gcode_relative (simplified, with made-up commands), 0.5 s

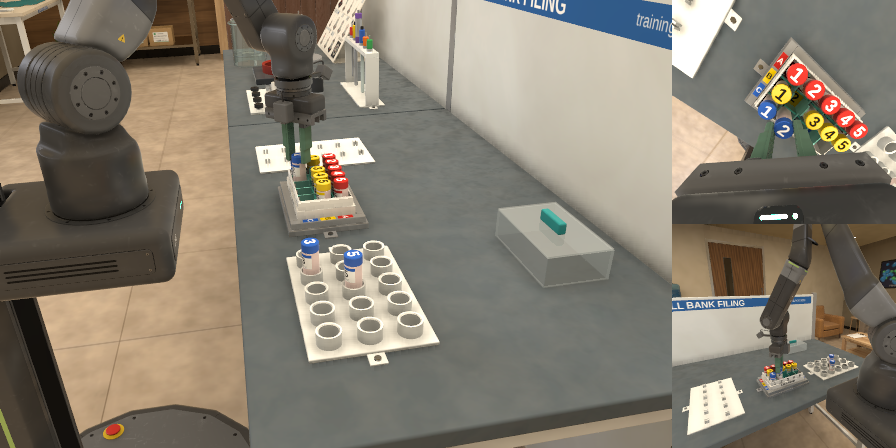R 393 185 105, 0 0 -100, 71 -70 0, 26. Base. Camera 288 -889 502, 14 88 -46, 98 -18 -3

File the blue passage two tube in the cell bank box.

G91 G1 X0.0 Y-0.2 Z-18.8 A0.0 B0.0 C0.0 S21.3
